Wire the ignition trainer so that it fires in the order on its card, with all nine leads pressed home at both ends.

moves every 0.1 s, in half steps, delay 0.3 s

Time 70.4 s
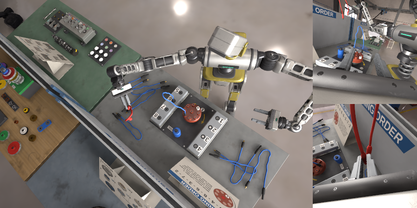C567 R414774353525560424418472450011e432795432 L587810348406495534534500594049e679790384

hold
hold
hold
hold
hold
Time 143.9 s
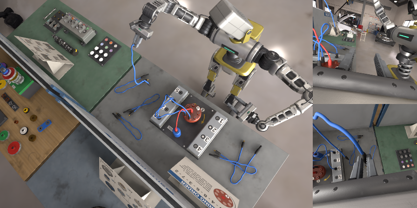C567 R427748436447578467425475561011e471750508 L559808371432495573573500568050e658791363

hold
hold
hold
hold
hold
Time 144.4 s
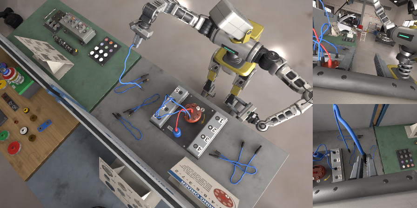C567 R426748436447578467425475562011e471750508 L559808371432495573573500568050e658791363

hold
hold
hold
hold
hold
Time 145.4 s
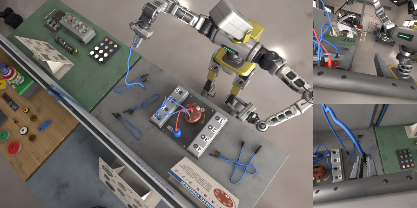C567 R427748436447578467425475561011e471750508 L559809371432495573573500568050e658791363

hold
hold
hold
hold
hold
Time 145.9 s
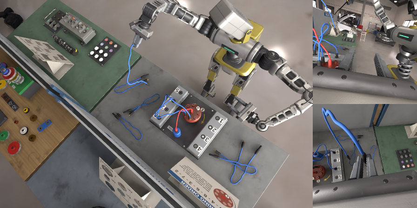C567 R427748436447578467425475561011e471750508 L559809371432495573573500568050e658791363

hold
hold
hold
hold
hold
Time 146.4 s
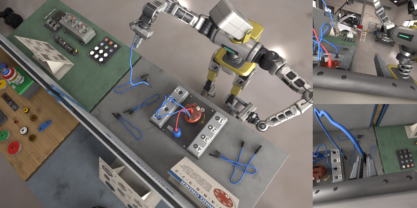C567 R427748436447578467425475561011e471750508 L559809371432495573573500568050e658791363

hold
hold
hold
hold
hold
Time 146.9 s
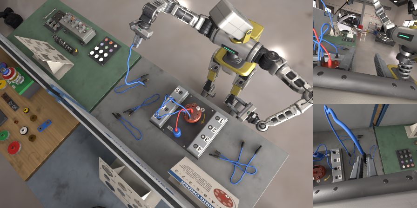C567 R427748436447578467425475562011e471750508 L559809371432495573573500568050e658791363

hold
hold
hold
hold
hold
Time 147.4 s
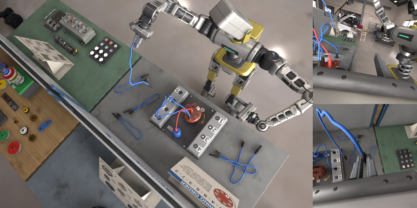C567 R427748436447578467425475561011e471750508 L559809371432495573573500568050e658791363

hold
hold
hold
hold
hold
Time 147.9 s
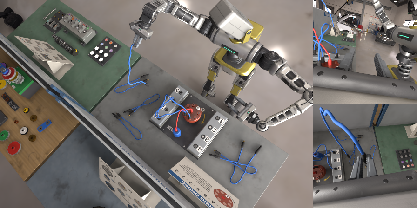C567 R427748436447578467425475561011e471750508 L559809371432495573573500568050e658791363

hold
hold
hold
hold
hold
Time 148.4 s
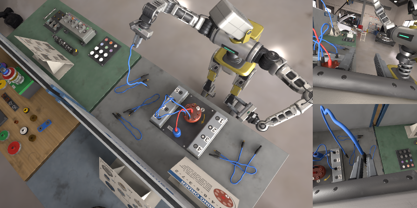C567 R427748436447578467425475561011e471750508 L559809371432495573573500568050e658791363

hold
hold
hold
hold
hold
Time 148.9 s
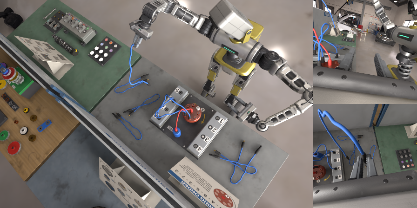C567 R427748436447578467425475561011e471750508 L559809371432495573573500568050e658791363

hold
hold
hold
hold
hold
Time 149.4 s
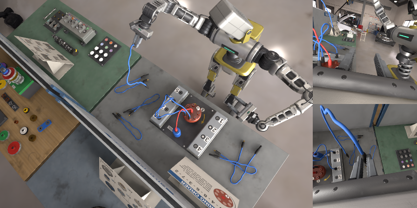C567 R427748436447578467425475561011e471750508 L559809371432495573573500568050e658791363

hold
hold
hold
hold
hold
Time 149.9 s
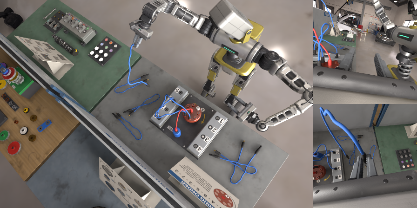C567 R427748436447578467425475561011e471750508 L559809371432495573573500568050e658791363

hold
hold
hold
hold
hold
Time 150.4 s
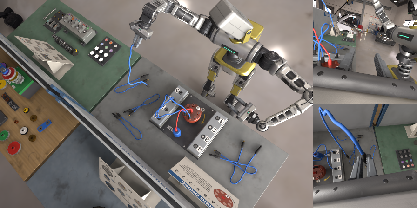C567 R427748436447578467425475561011e471750508 L559809371432495573573500568050e658791363

hold
hold
hold
hold
hold
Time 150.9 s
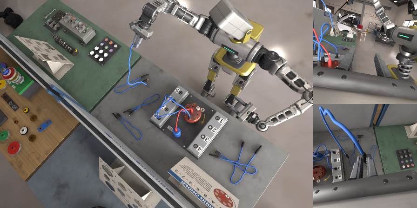C567 R427748436447578467425475561011e471750508 L559809371432495573573500568050e658791363

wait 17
R502500502498498500500 L500500500500500500534
R519504507494490503500
R541508514489478506500
R562512523483466507500
R581516528477456508500
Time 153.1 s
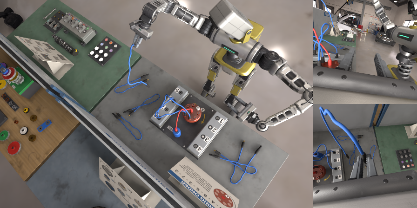C567 R427748436447578466425476561011e471751508 L559809371432495573573500568064e658791363

R596518522475452506500
R606516508476450502500
R611514487479454497500
R610512467485458494500
R604510450489462492500
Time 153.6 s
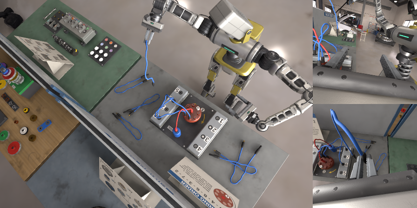C567 R445751442458566438410478538011e469766527 L559808371432495573573501568084e658791363

R598508441492468489500
R595506435494472489500
R593504431496474488500
R588504428498474488500
R586506428500476488500e498456448
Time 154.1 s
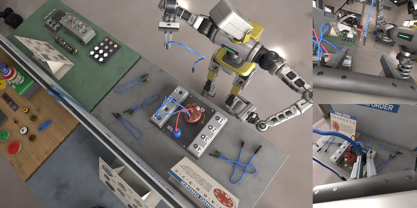C567 R474754432488557419401486505011e468771529 L559808371432495573573500568084e658791363

R581504433500478490500
R574502440501480492500
R558502453501484492500
R538502470499490494500
R518500487
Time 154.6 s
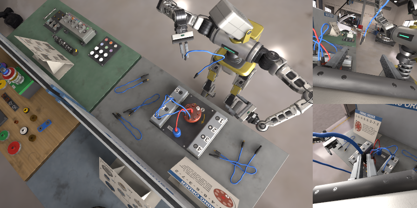C567 R499756414513556418402496482011e467761516 L559808371432495573573501568084e658791363

R506500497500498498500
hold
hold
hold
hold
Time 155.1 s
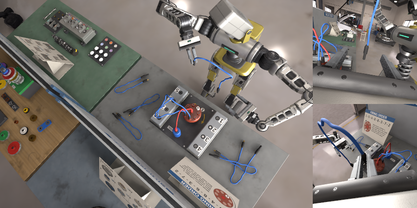C567 R508756406522556420404500474011e467757508 L559808371432495573573500568084e658791363

hold
hold
hold
hold
hold
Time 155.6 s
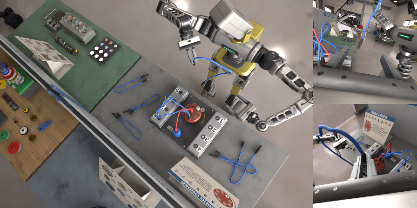C567 R508756406522556420404500473011e467758508 L559809371432495573573500568084e658791363

hold
hold
hold
hold
hold
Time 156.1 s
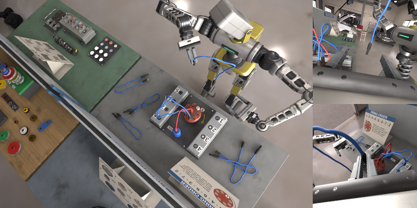C567 R508756406522556420404500473011e467758508 L559809371432495573573500568084e658791363

hold
hold
hold
hold
hold
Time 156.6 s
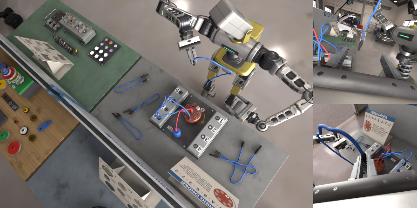C567 R508756406522556420404500473011e467758508 L559809371432495573573500568084e658791363

hold
hold
hold
hold
hold
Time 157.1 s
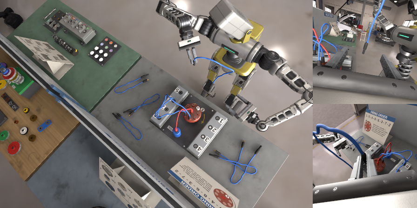C567 R508756406522556420404500473011e467758508 L559809371432495573573500568084e658791363

hold
hold
hold
hold
hold
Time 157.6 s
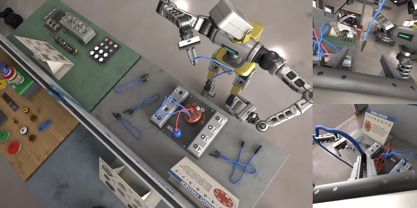C567 R508756406522556420404500473011e467758508 L559809371432495573573500568084e658791363

hold
hold
hold
hold
hold
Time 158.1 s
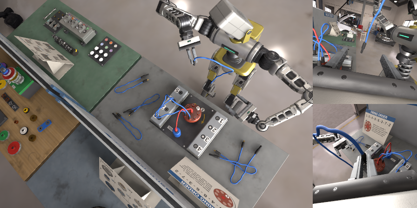C567 R508756406522556420404500473011e467758508 L559809371432495573573500568084e658791363

hold
hold
hold
hold
hold
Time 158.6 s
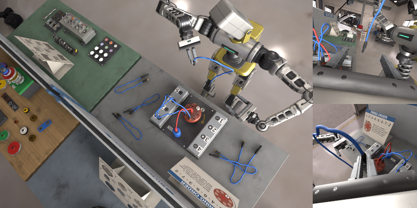C567 R508756406522556420404500473011e467758508 L559809371432495573573500568084e658791363

hold
hold
hold
hold
hold
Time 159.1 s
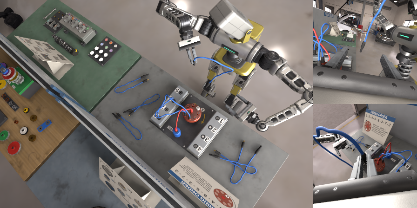C567 R508756406522556420404500473011e467758508 L559809371432495573573500568084e658791363

hold
hold
hold
hold
hold
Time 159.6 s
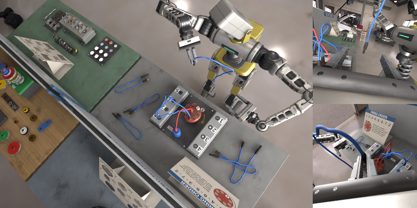C567 R508756406522556420404500473011e467758508 L559809371432495573573500568084e658791363

hold
hold
hold
hold
hold
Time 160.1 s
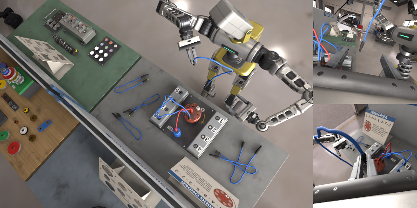C567 R508756406522556420404500473011e467758508 L559809371432495573573500568084e658791363

hold
hold
hold
hold
hold
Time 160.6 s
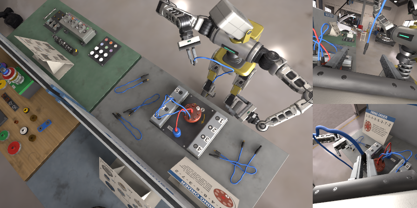C567 R508756406522556420404500473011e467758508 L559809371432495573573500568084e658791363

hold
hold
hold
hold
hold
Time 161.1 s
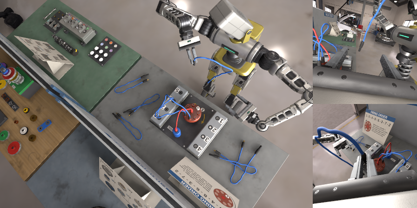C567 R508756406522556420404500473011e467758508 L559809371432495573573500568084e658791363

hold
hold
hold
hold
hold
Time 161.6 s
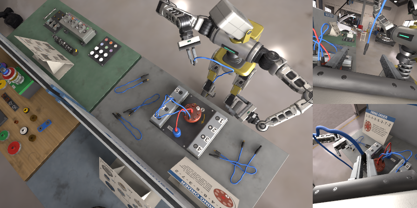C567 R508756406522556420404500473011e467758508 L559809371432495573573500568084e658791363

hold
hold
hold
hold
hold
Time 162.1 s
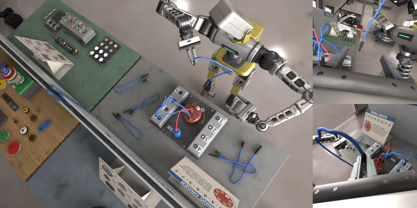C567 R508756406522556420404500473011e467758508 L559809371432495573573500568084e658791363

hold
hold
hold
hold
hold
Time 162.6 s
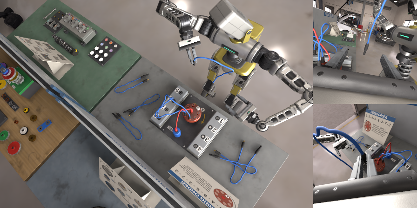C567 R508756406522556420404500473011e467758508 L559809371432495573573500568084e658791363

hold
hold
hold
hold
hold
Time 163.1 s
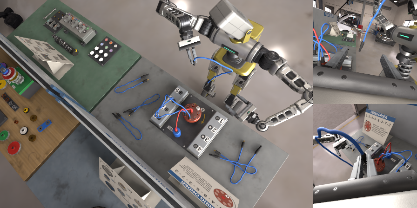C567 R508756406522556420404500473011e467758508 L559809371432495573573500568084e658791363

hold
hold
hold
hold
hold
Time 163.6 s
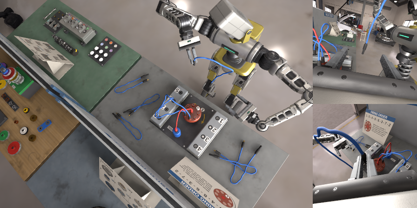C567 R508756406522556420404500473011e467758508 L559809371432495573573500568084e658791363

hold
hold
hold
hold
hold
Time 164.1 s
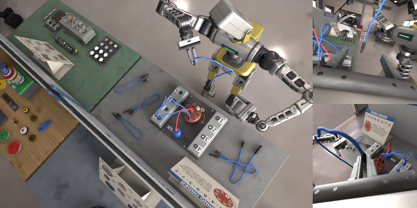C567 R508756406522556420404500473011e467758508 L559809371432495573573500568084e658791363

hold
hold
hold
L490502514498498498466
L478506530493494495500
L466510544487490492500
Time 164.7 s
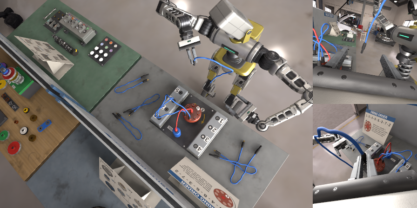C567 R508756406522556420404500473011e467758508 L559809371432495573573500568084e658791363

L456512555482488489500
L449514564482486487500
L448516569481484485500
L453514564482484487500e482478491
L458512555484486488500
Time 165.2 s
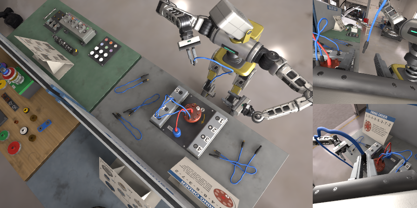C567 R508756406522556420404500473011e467757508 L551811382427508568568503573050e659791363

L468510541488490490500
L480506527493494493500
L490504514495496497500
hold
hold
